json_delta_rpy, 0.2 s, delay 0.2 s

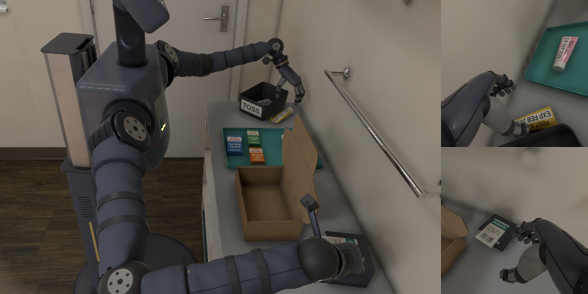R 547 -356 966, -9 49 -87, 98 19 0, 68, tips 15 6 124, 21 88 125, 4 88 125, -12 89 122, -27 91 109. L 557 509 897, -2 -2 -100, -85 53 1, 72, tips 15 -3 125, 21 -90 125, 4 -90 125, -13 -91 121, -28 -92 108. Base. Camera 297 -857 1611, 0 81 -59, 100 5 6

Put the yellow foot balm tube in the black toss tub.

{"left": {"position": {"x": 2.3, "y": 1.7, "z": -1.4}, "rotation": {"roll": -0.2, "pitch": 0.4, "yaw": -2.2}}}
